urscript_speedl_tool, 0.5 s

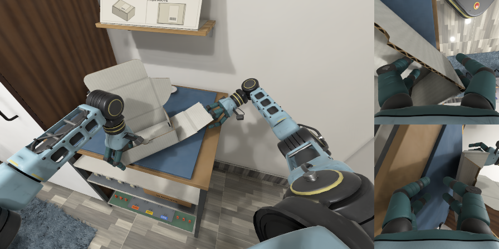R 87 454 503, -80 53 -30, -46 -85 -26, 23, tips 19 -20 131, 19 20 132, -19 20 131, -19 -20 131. L -213 465 331, 0 100 -2, -39 -2 -92, 72, tips 18 43 129, 19 -45 130, -19 -43 129, -19 43 129. Base. Head -33 43. Camera 506, 0 69 73, 100 0 0

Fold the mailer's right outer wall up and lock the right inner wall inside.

speedl(in_tool([0.000, 0.000, 0.000, 0.00, 0.00, 0.00]), a=5) # right
rq_move(200) # right
set_thumb([0.000, 0.000, 0.000]) # right
set_index([0.000, 0.000, -0.002]) # right
set_middle([0.000, 0.000, 0.000]) # right
set_ring([0.000, 0.000, 0.000]) # right
speedl(in_tool([0.000, -0.003, 0.029, -0.02, -0.01, -0.02]), a=5) # left
rq_move(94) # left
set_thumb([0.000, 0.000, 0.000]) # left
set_index([0.000, 0.003, -0.002]) # left
set_middle([0.000, 0.000, 0.000]) # left
set_ring([0.000, 0.000, 0.000]) # left
set_base([0.000, 0.000, 0.000])
set_head([0.00, 0.00])
